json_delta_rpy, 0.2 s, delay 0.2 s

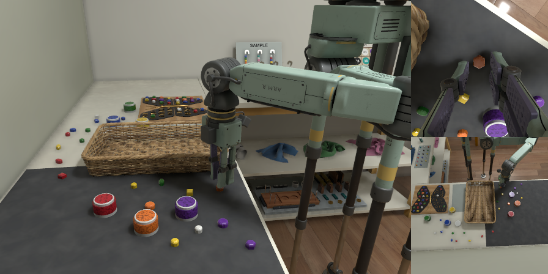R 564 35 42, 0 1 -100, -23 97 1, 28. Base. Camera 868 635 437, -37 -84 -40, -92 40 0

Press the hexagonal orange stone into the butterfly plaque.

{"arm": {"position": {"x": 0.1, "y": 0.2, "z": -4.1}}}
